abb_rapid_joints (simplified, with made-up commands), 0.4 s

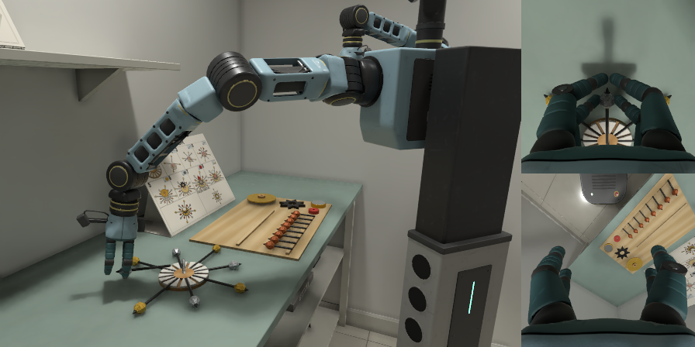R joints 113 10 -77 99 116 -102 5, 322 40 443, 0 0 -100, 0 100 0, 112, tips 19 -66 131, 19 66 131, -19 66 131, -19 -66 131. L joints 69 102 -126 61 -57 37 -54, 128 763 53, 0 18 -98, 100 0 0, 1, tips 18 9 129, 19 -8 128, -19 -18 131, -19 16 131. Torso joints 763. Base. Camera -693 732 464, 91 -35 -24, -36 -93 1
T_ROB_R: MoveAbsJ [113.5,10.4,-76.7,99.4,116.3,-102.3,4.6], v10, fine, tool0;
T_ROB_R: g_MoveTo 111.7;
T_ROB_R: Set_thumb [18.6,-65.9,131.1];
T_ROB_R: Set_index [18.6,65.7,131.2];
T_ROB_R: Set_middle [-18.6,65.7,131.2];
T_ROB_R: Set_ring [-18.6,-65.7,131.2];
T_ROB_L: MoveAbsJ [68.8,102.3,-126.4,60.7,-57.0,37.2,-54.2], v10, fine, tool0;
T_ROB_L: g_MoveTo 0.8;
T_ROB_L: Set_thumb [18.4,9.3,128.6];
T_ROB_L: Set_index [18.6,-7.7,127.8];
T_ROB_L: Set_middle [-18.6,-18.1,130.8];
T_ROB_L: Set_ring [-18.6,15.7,130.9];
Set_torso [763.4];
Set_base [0.0,0.0,0.0];

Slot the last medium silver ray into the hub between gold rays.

T_ROB_L: MoveAbsJ [70.4,96.4,-136.9,56.9,-45.3,31.9,-58.7], v150, fine, tool0;
T_ROB_L: g_MoveTo 0.0;
T_ROB_L: Set_thumb [18.4,2.8,126.1];
T_ROB_L: Set_index [18.6,1.6,123.9];
T_ROB_L: Set_middle [-18.6,1.2,123.5];
T_ROB_L: Set_ring [-18.6,-3.6,122.6];
Set_base [0.0,0.2,0.0];
